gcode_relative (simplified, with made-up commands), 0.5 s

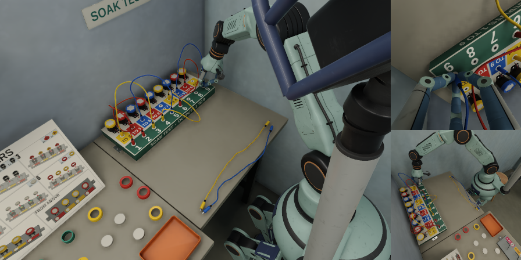R 554 -212 55, 25 20 -95, 83 46 31, 5, tips 0 -10 146, 11 6 147, -8 6 145. Base. Camera -1 489 781, 43 -49 -76, -77 -64 -3

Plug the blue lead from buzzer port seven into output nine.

G91 G1 X0.2 Y-0.6 Z0.5 A0.0 B0.0 C0.0 S20.5
M100 (thumb) 0.0 -24.0 8.7
M100 (index) 25.3 15.1 14.1
M100 (middle) -24.4 14.4 13.6
